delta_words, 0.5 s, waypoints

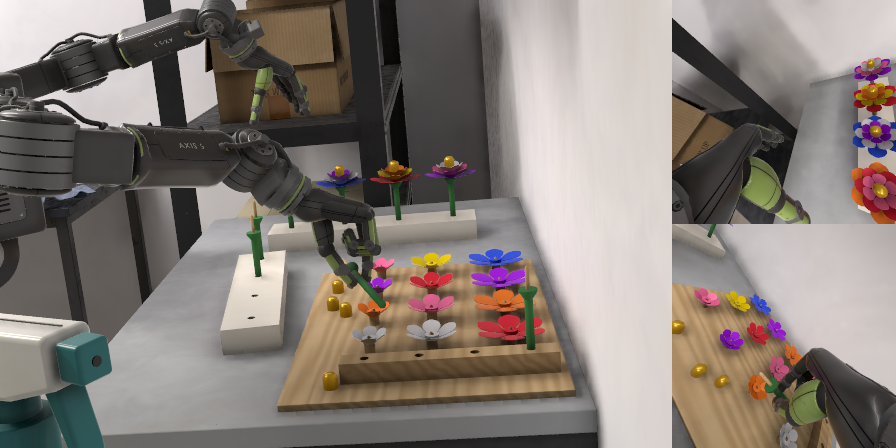R -7 393 1299, 20 98 -9, 93 -15 33, 0, tips 15 35 124, 17 55 126, 6 44 67, -10 41 60, -22 40 54. L -133 247 1928, 0 100 0, -80 0 -60, 96, tips 15 12 123, 21 -106 124, 4 -106 125, -13 -107 122, -28 -104 102. Base. Camera 482, -2 24 97, 100 10 0

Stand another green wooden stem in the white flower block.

R left 67 up 17 away 49 tipaway 29 tipleft 13t501506498i501494498m500500500r500500500l500500500 L right 0
